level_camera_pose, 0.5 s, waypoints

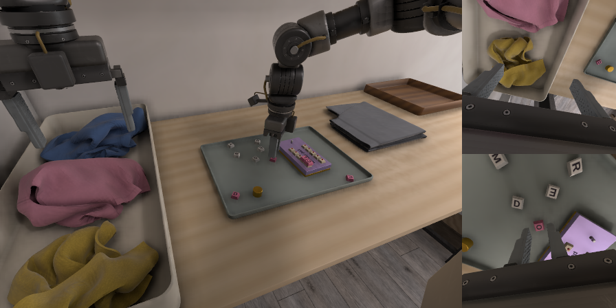R 131 381 541, 0 100 0, 43 0 90, 27. L -214 171 292, 0 100 0, 91 0 41, 110. Camera 423, 1 59 81, 100 -1 0
R533595385500600500543500590027 L446543323500600500591500541110

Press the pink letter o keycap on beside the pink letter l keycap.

R533601385500600500544500590027
